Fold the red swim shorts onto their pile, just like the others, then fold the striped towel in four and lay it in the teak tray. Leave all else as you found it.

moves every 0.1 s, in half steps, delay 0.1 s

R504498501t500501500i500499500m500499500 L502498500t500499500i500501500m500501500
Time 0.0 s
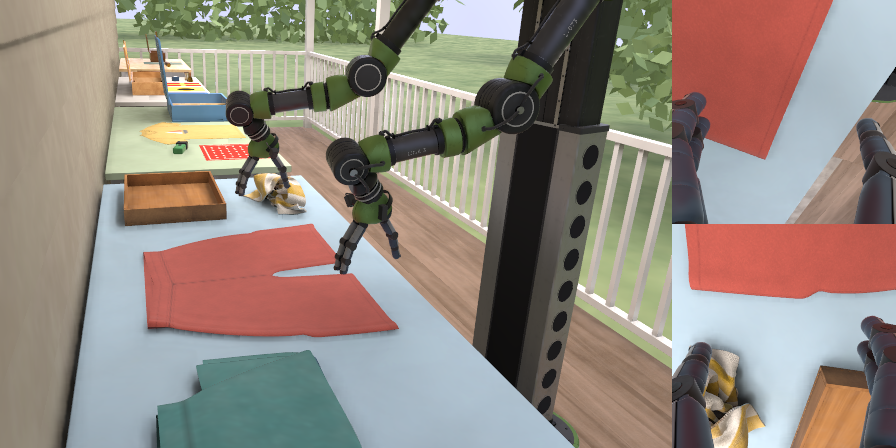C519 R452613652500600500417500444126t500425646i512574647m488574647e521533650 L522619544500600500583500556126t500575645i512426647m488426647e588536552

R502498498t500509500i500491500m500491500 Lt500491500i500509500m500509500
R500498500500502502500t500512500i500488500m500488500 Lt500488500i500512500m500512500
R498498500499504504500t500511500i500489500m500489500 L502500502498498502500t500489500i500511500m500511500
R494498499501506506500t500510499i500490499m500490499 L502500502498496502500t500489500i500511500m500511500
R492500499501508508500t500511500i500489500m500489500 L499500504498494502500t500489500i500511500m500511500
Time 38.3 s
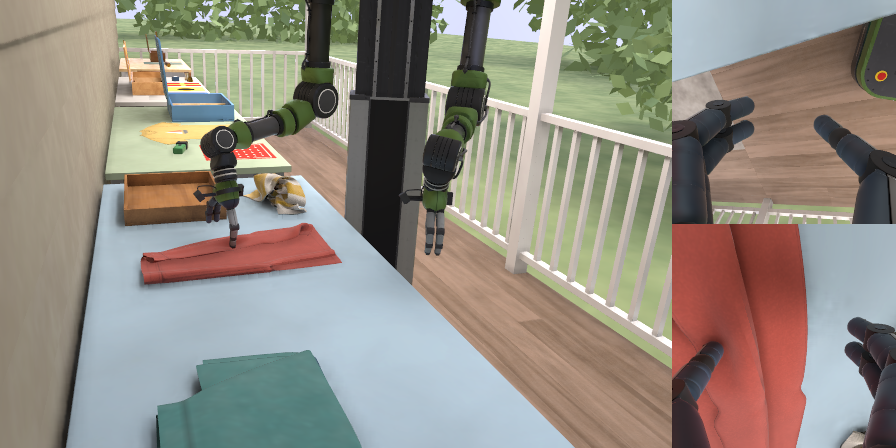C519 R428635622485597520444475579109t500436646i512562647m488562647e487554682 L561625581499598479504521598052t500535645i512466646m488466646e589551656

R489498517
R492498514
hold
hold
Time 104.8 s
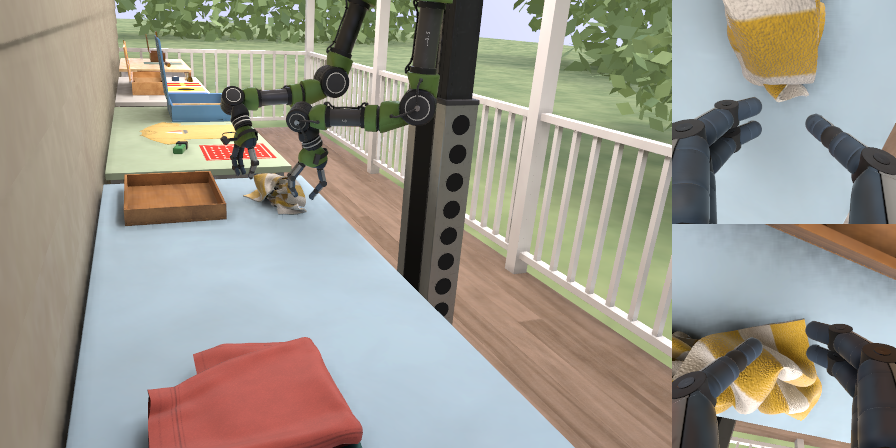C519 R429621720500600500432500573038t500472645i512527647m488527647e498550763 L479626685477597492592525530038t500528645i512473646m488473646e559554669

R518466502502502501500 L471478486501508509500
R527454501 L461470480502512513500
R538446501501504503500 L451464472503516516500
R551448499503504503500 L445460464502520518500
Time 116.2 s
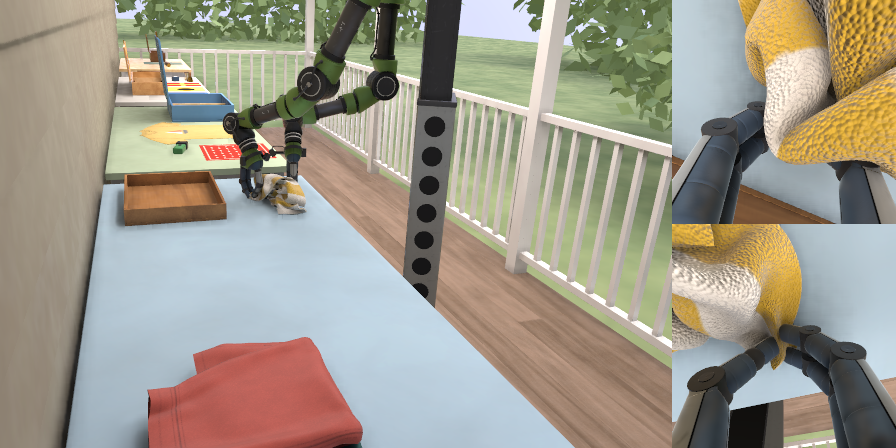C519 R466640755500600500487500599000t500489645i512504646m488505646e543554789 L434640725500600500574500432000t500511644i512497646m488498646e488545700

L504506499m500524485
hold
L504504499
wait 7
R502500500 L502502498
R502496500502500500500 L502498498502500502500
R502490500504498499500 L501492496505500503500
R502482500504496501500 L499484496505500505500
R502474500506494501500 L499474494507498507500
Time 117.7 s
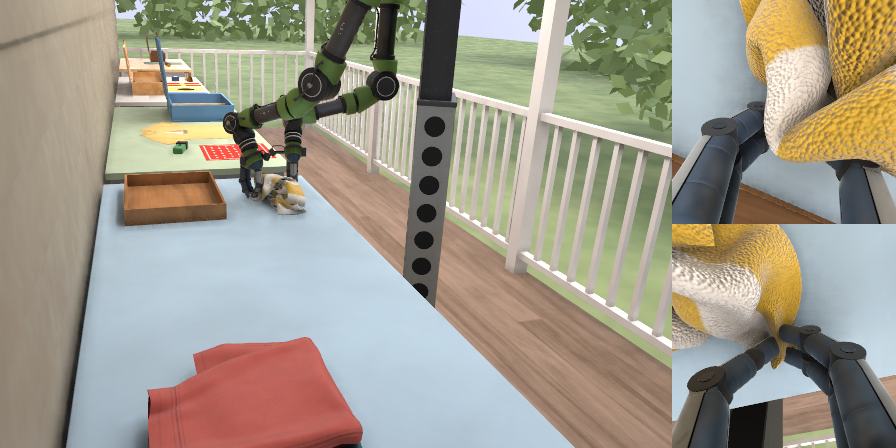C519 R466639755500600501487499599000t500489645i512503646m488504646e543554789 L433640724499600501574502432000t500511644i512497646m488498645e489545699

R502466500509494503500 L497464492510498511500
R502458500511494502500 L498458488512498512500
R502452500511492502500 L496450486512498514500
R502448500513486504500 L495446485513496516500t500470481
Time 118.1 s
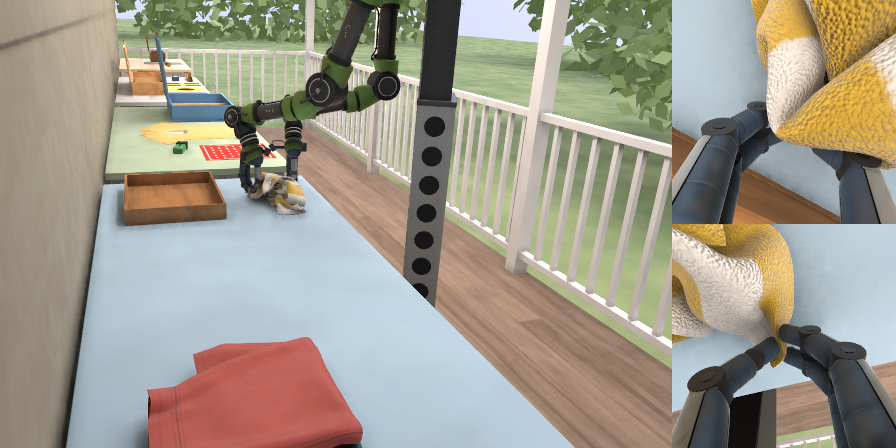C519 R466633756499600506483494598000t500489645i512503646m488504646e545554790 L432633723492599507574510434000t500511644i512497646m488499645e497549694

R500446500517480505500 L495444485515494518500
R498444500519476507500 L495446483515492518500
R496444501521474507500t500532479 L495446479515492518500
R494446499522472509500 L494446477513492518500
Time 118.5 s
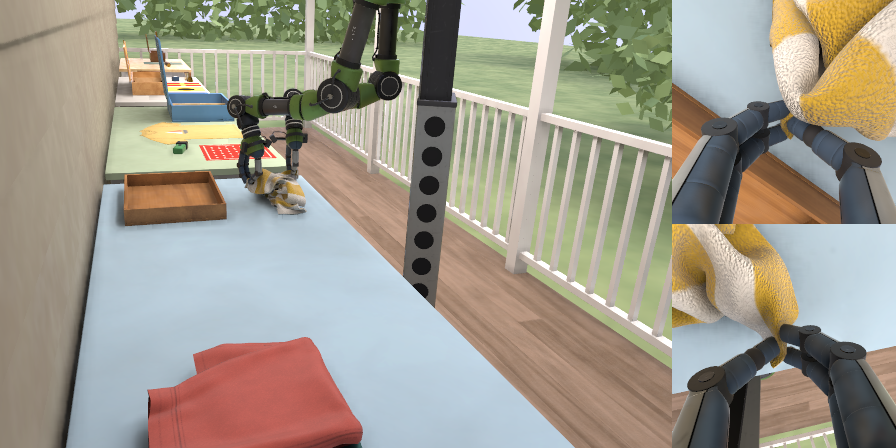C519 R465625756495599514473485595000t500489645i512503646m488504646e545554790 L431626721484598514575521437000t500511644i512497646m488499645e503551690

R492446499522470509500 L494446475513492520500
R490448500522470509500 L496446474515492520500
R490448500522470509500 L496448474515492520500
R490450500524470510500 L498448472515492520500
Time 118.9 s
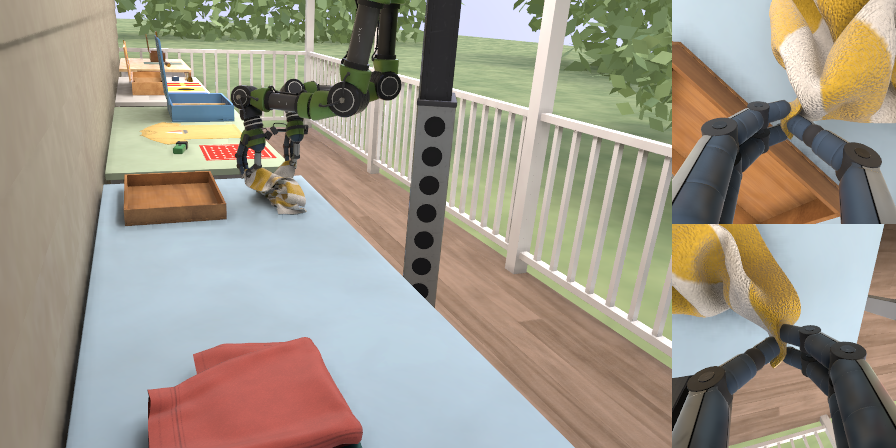C519 R464617756487596524460473587000t500489644i512503646m488504646e544554790 L430617717473594520575534442000t500510644i512497646m488499645e511553685

R490450500522470511500 L498450472515490518500
R492452499522470511500 L500450474513490518500
R492452499520470513500 L502452475513490518500
R492454499519470515500 L504454475511490518500
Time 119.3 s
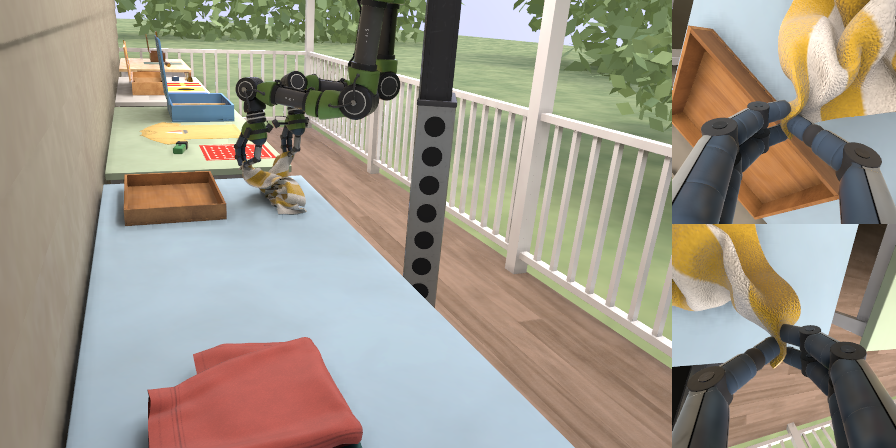C519 R462609756477592532448461576000t500489644i512503646m488504646e543554790 L429609713463589526573545449000t500510644i512497646m488499645e518554682

R492456499517470518500 L502456477509490519500
R490456500517470518500 L502456475509488517500
R490458502517470518500 L504458475509488517500
R490458502515470518500 L504458475509488517500
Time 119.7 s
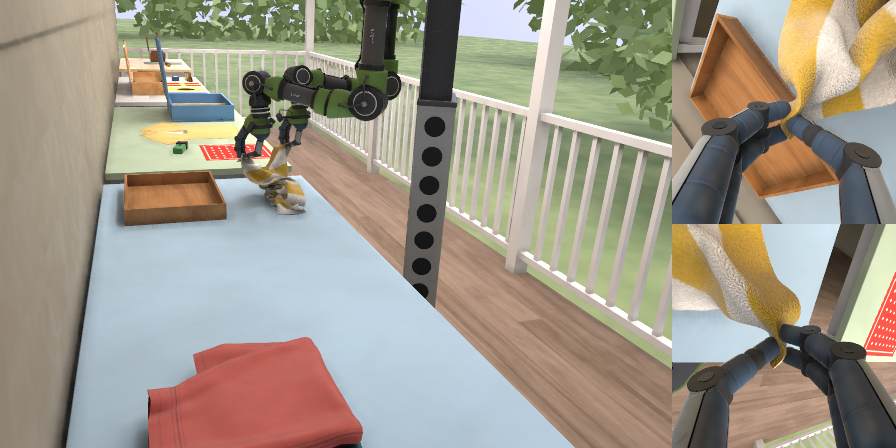C519 R460602756463586536441449562000t500489644i512503646m488504646e544554790 L429602709453584528571555456000t500510644i512497646m488499645e525554680

R490460500515470518500 L506460475509490517500
R490462500515472516500 L506460477509490517500
R490464500515474516500 L506464477508490515500
R490468502512476514500 L507466479508490515500
